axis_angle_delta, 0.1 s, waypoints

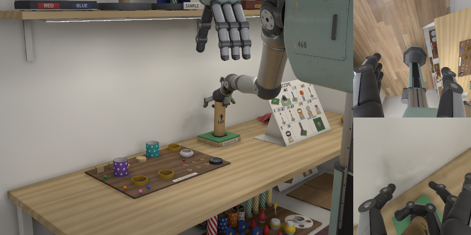R -94 -966 155, -3 -77 -64, -98 15 -14, 73, tips 0 -46 145, 23 104 128, 0 44 147, -23 -22 98. L 476 100 553, 0 0 -100, 0 -100 0, 126, tips 0 76 145, 23 -74 147, 0 -74 147, -23 -74 147. Base. Camera 894 872 634, -38 -89 -25, -92 39 0

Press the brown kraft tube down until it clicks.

right position: 0.0 0.0 3.0; rotation: -0.98 0.14 0.11 0.6; gripper: 7.4; thumb: 0.0 -0.1 0.0; index: 0.0 0.0 0.0; middle: 0.0 -0.1 0.0; ring: 0.0 0.0 0.1
left position: -0.1 -0.2 -0.1; rotation: -0.52 -0.82 -0.22 0.1
base: 0.0 0.0 0.0
